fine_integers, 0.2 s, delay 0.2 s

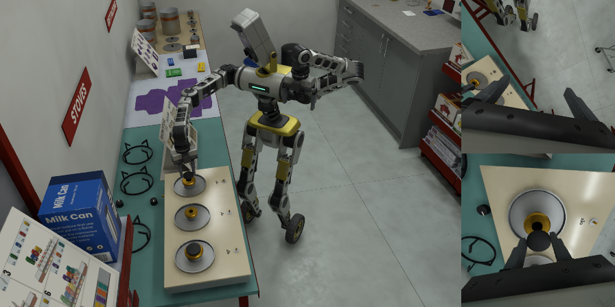R 615 -91 170, 7 10 -99, -83 56 0, 47. L 330 310 490, 0 0 -100, 0 100 0, 110. Base. Camera 1577 849 1285, -64 -46 -61, -54 84 -6
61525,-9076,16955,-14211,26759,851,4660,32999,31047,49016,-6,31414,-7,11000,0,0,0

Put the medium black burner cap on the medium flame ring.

60816,-9944,14879,-14204,26760,843,3661,32993,31048,49020,-5,31413,-7,11000,-11,6,-3
